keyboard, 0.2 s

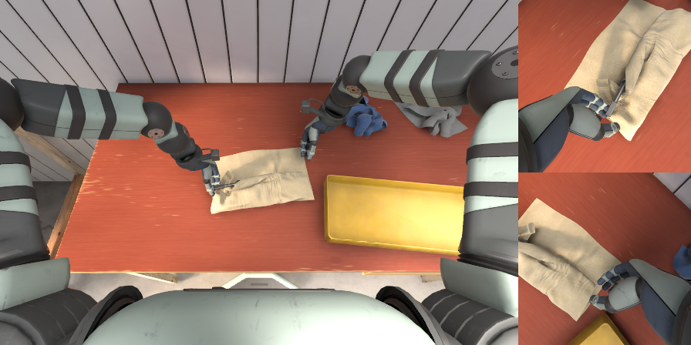R 130 579 360, -21 69 -69, -14 68 72, 20, tips 12 23 105, 17 56 105, 3 56 105, -11 56 102. L -123 626 278, 20 74 -64, -15 -62 -77, 20, tips 12 -23 105, 17 -56 105, 3 -56 106, -10 -56 102. Base. Head 0 62. Camera 1515, 0 88 47, 100 0 0

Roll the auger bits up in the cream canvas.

L> f2 s2
